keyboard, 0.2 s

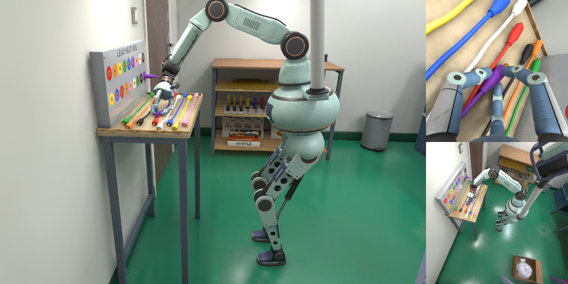R -241 403 1412, -15 67 -73, -92 -36 -14, 24, tips 0 -18 146, 18 10 147, -18 12 147. Base. Camera 1245, 1 36 93, 100 -1 0

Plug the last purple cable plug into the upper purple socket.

> a1 f1 thumb 0 -3 0 index -4 -2 0 middle -3 1 0
